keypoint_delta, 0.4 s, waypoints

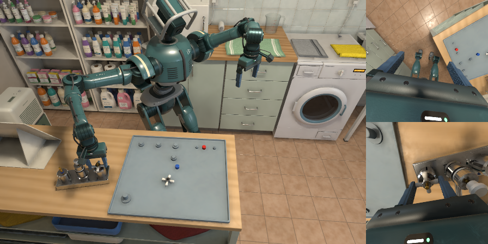R -396 886 692, 0 100 0, -99 0 -14, 57. L 282 645 991, 0 100 0, -75 0 -66, 110. Base. Camera 1837, -1 68 74, 100 2 0

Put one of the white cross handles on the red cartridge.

R500500500513500502487500498 L500500500 B500500500
